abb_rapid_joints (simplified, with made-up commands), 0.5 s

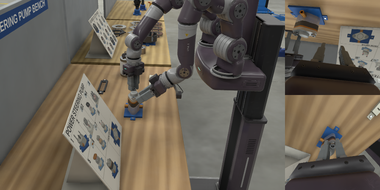R joints -33 41 25 71 0 42 -100, 456 72 107, 0 0 -100, -73 -68 0, 22. L joints 25 9 51 123 -34 -51 -1, 413 247 148, 75 -13 -65, 17 99 0, 45. Torso joints 869. Base. Camera 394 1339 729, 1 -89 -46, -100 -3 2
T_ROB_R: MoveAbsJ [-33.2,41.3,25.4,71.1,0.5,42.1,-100.3], v10, fine, tool0;
T_ROB_R: g_MoveTo 22.3;
T_ROB_L: MoveAbsJ [25.0,8.6,50.8,122.5,-34.0,-51.1,-1.2], v10, fine, tool0;
T_ROB_L: g_MoveTo 45.5;
Set_torso [868.6];
Set_base [0.0,0.0,0.0];

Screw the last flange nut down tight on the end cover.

T_ROB_R: MoveAbsJ [-33.3,41.2,25.4,71.1,0.2,42.0,-114.6], v10, fine, tool0;
T_ROB_R: g_MoveTo 0.3;
T_ROB_L: MoveAbsJ [25.0,8.5,50.8,122.6,-34.0,-51.2,-1.3], v10, fine, tool0;
